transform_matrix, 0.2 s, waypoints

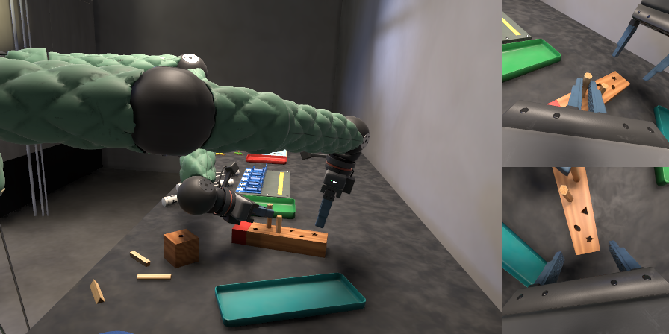R 949 19 98, -20 7 -98, 35 94 0, 84. L 818 72 85, 84 42 -35, 45 -89 0, 12. Camera 675 -818 437, 10 96 -25, 99 -10 4
right matrix: -0.914 0.353 -0.198 0.949 0.346 0.936 0.072 0.019 0.211 -0.002 -0.978 0.098; gripper: 0.084
left matrix: 0.314 0.448 0.837 0.818 0.161 -0.894 0.418 0.072 0.936 0.003 -0.353 0.085; gripper: 0.012

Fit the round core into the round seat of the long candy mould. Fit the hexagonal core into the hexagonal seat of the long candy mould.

right matrix: -0.919 0.345 -0.191 0.949 0.336 0.939 0.078 0.019 0.206 0.007 -0.979 0.098
left matrix: 0.315 0.448 0.837 0.818 0.160 -0.894 0.418 0.072 0.936 0.003 -0.353 0.067; gripper: 0.000
